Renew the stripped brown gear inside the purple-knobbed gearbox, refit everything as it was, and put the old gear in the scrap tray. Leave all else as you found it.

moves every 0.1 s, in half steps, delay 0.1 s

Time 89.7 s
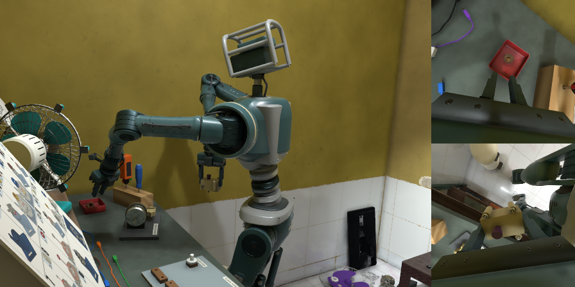C511 R499616621500600500595500468073e494516680 L384627614458586529557499582026e433542535

L568470419493494488500e516476413
L567470420494494489500e521470419
L568474419494492489500
L569478417493492488500e531490417
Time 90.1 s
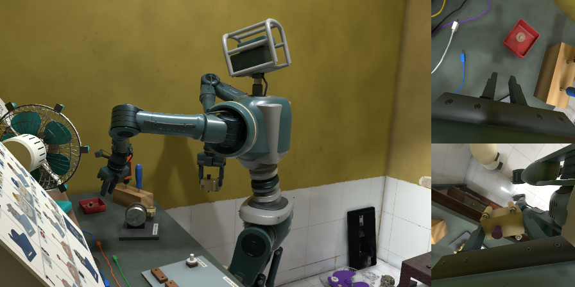C511 R499616621501600500595500468073e494516680 L398621597464590524552499585026e437537517

L569480417493494488500e537504414
L568482416493494488500e542508414
L569486417493494488500e546504422
L571490418493492488500e549508428
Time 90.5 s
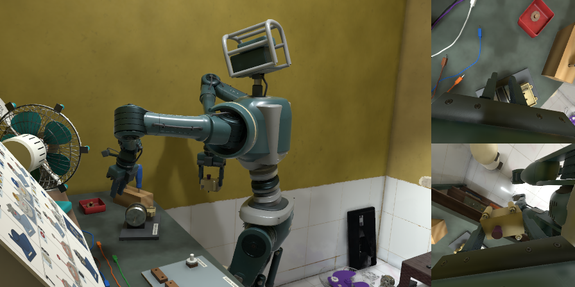C511 R499616621500600500595500468073e494516680 L413616579470594518548499588026e446537499

L571502421493492488500e553524429
L572512423493492488500e557530430
L573524428494494489500
L570530437493494490500
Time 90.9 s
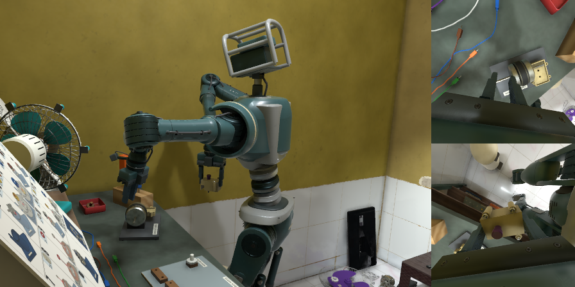C511 R499616621500600500595500468073e494516680 L430618561478597511542499591026e458543485

L563534447493494490500
L552530456494494492500
L536522471497496494500
L522514482
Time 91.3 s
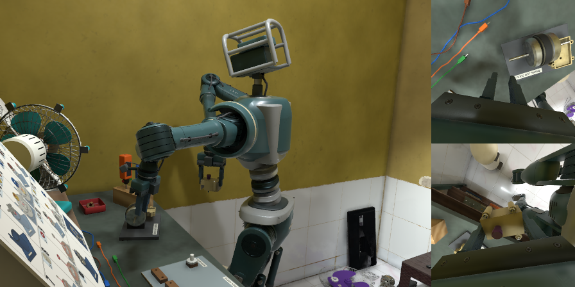C511 R499616621500600500595500468073e494516680 L441624552483598507539500592026e466547478

L510506493500500497500
L503502497
hold
hold
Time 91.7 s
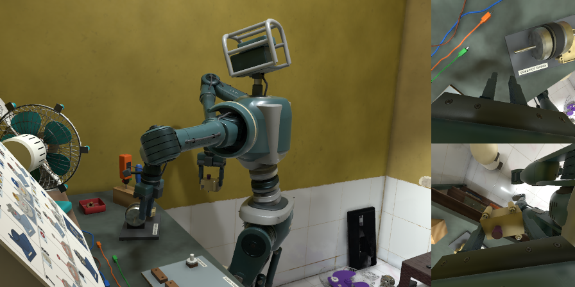C511 R499616621500600500595500468073e494516680 L443625551484598507539500592026e468547477

B499500504
B497498515
B493496530
B489494546
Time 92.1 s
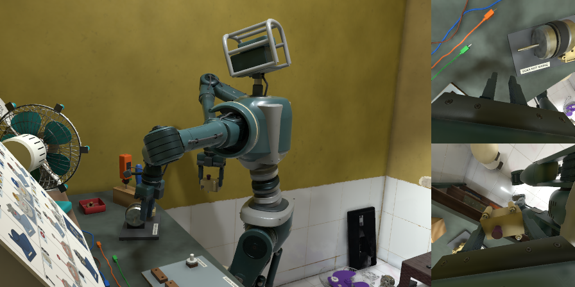C511 R499616619501600500596499472073e491516678 L446625546484599506535500594026e474547474

B486492558
B485491566
B484490571
B485491572
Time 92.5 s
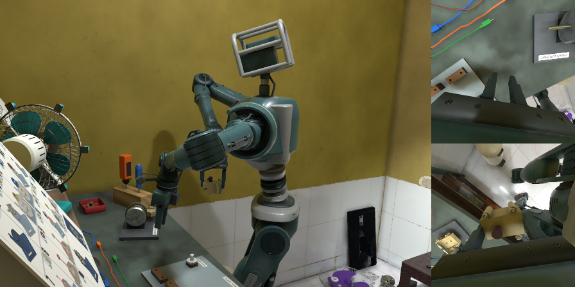C511 R502616610500600500600500494073e483516668 L466625527483599503514500599026e504547464

B485491568
B487492559
B489494547
B493496534
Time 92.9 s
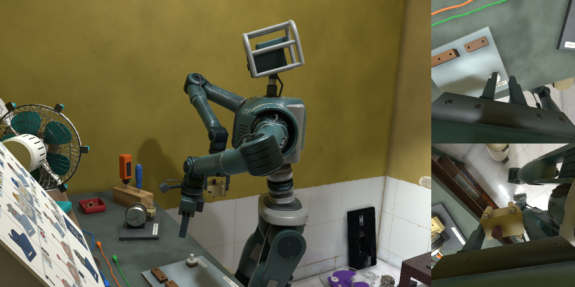C511 R505616603500600500599500510073e476516656 L483625516483598500497500600026e534547460

B496498517
hold
hold
hold
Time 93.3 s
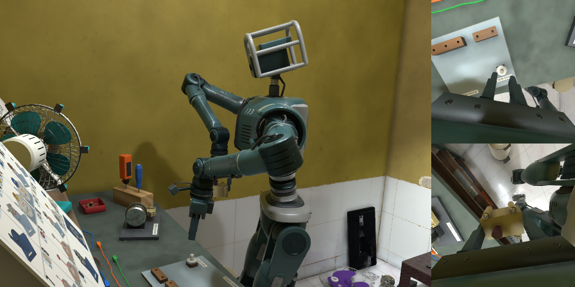C511 R506616603500600500599500512073e475516654 L485625515483598500496500600026e539547459

hold
hold
L500506500
L500514500
L501524499
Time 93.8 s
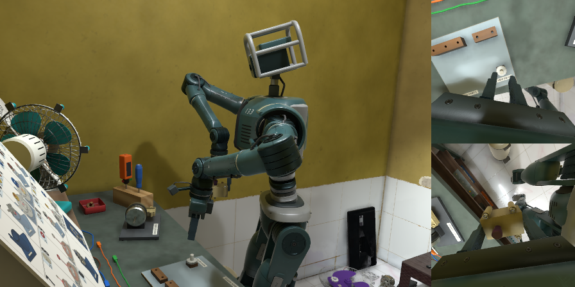C511 R506616603500600500599500512073e475516654 L485626515483599500495500600026e538547460

L501532499
L503530500
L501522501e494510503
L500512500
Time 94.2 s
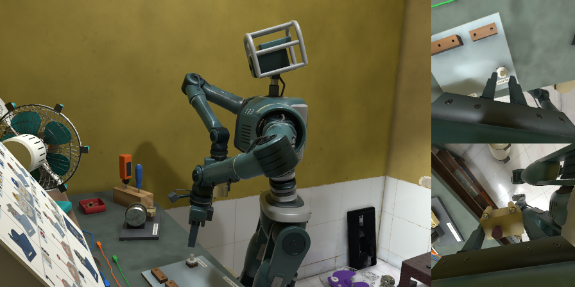C511 R506616603500600500599500512073e476516654 L485632515483599499495500600026e536548460

hold
hold
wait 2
L500506500
L500514500
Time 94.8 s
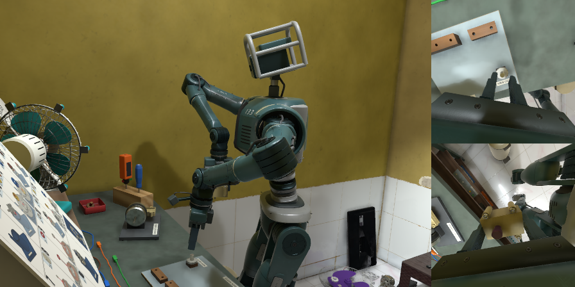C511 R506616603500600500599500512073e476516654 L485633515483598499495500600026e536549460

L500526500
L500532500
L500534500
L500530500e490514505
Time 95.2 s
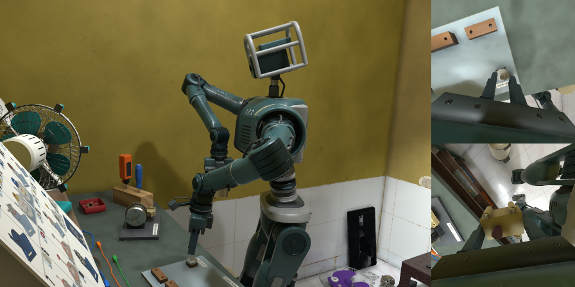C511 R506616603500600500599500512073e476516654 L485639515483599499495500600026e532550461

L500522500e494514503
L500512500
hold
L500502500
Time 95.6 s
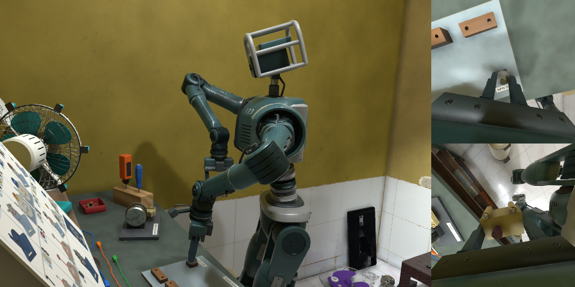C511 R506616603500600500599500512073e475516654 L485643515483599499496500600026e531552461

L500502500500500500496
hold
L500498500500500500496
hold
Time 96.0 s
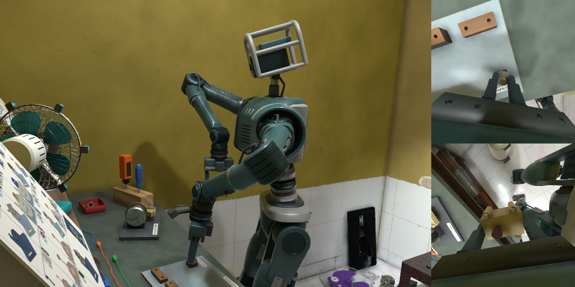C511 R506616603500600500599500512073e475516654 L485643515483599499495500600019e531552461

L500500500500500500496
hold
L500500500500500500496
hold
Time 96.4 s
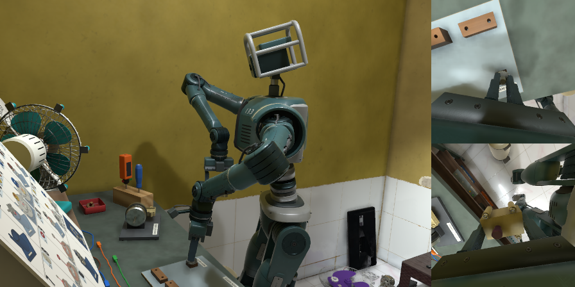C511 R506616603500600500599500512073e475516654 L485643515483599499495500600012e531552461

L500500500500500500497
hold
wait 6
L500494500
L500484500
